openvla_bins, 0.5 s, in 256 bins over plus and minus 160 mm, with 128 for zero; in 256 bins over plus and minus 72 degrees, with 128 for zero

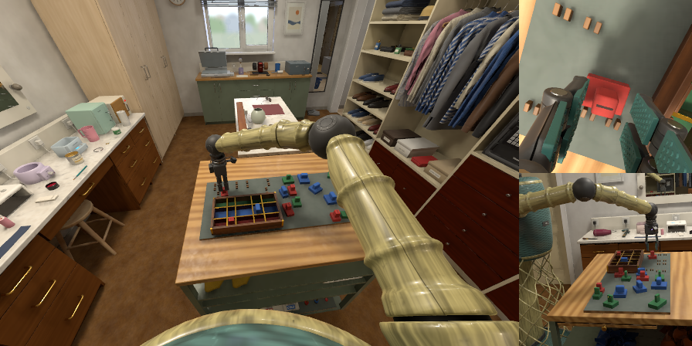R -185 57 924, 0 77 63, 24 62 -75, 42. Base. Camera 718, 0 -77 -63

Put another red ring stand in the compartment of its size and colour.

128 138 137 128 128 128 87 128 128 128
